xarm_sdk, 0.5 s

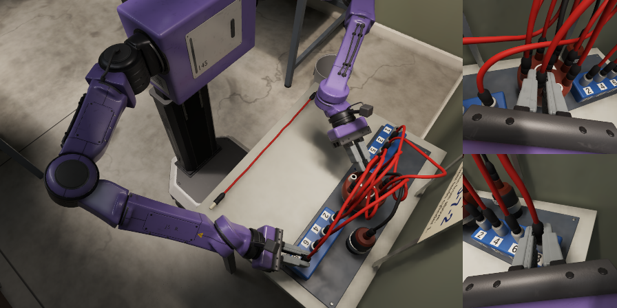R 639 -243 88, 76 50 -42, 55 -84 0, 14. L 614 50 129, 84 -34 -42, -37 -93 0, 14. Base. Camera 645 -455 867, -37 34 -86, 73 69 -4
right.set_servo_cartesian([639.3, -243.3, 87.7, -179.5, -65.2, 32.6])
right.set_gripper_position(126)
left.set_servo_cartesian([613.7, 49.5, 128.8, -180.0, -65.0, -22.1])
left.set_gripper_position(127)
base.move(0.0, 0.0, 0.0)

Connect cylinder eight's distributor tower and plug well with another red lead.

right.set_servo_cartesian([639.0, -242.8, 88.6, -179.5, -64.8, 32.5])
right.set_gripper_position(0)
left.set_servo_cartesian([613.4, 49.8, 129.7, -180.3, -64.4, -21.8])
left.set_gripper_position(0)
base.move(-0.1, 0.0, 0.0)
